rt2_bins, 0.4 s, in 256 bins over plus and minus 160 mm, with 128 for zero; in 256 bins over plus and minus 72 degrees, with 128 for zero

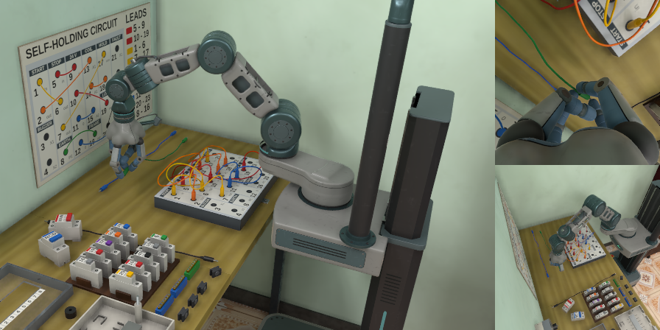R 652 65 68, 1 -8 -100, -1 100 -8, 0, tips 0 28 121, 10 0 156, 0 45 159, -11 0 156. Base. Camera -162 1314 870, 29 -83 -47, -93 -36 6

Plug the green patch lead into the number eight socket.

0 73 152 165 130 128 128 255 128 128 128 128 128 128 128 123 127 128 128 128 128 128 128
